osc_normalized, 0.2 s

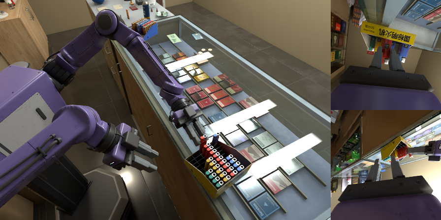R 577 6 156, 64 18 -74, -27 96 0, 30. L 682 170 67, 69 -61 -38, 64 77 -6, 23. Camera 713 -196 610, -26 63 -74, 94 33 -5

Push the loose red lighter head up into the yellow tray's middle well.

[0.000, 0.000, 0.000, 0.000, 0.000, 0.000, 0.36, 0.010, -0.025, -0.016, 0.098, 0.049, 0.008, 1.00]
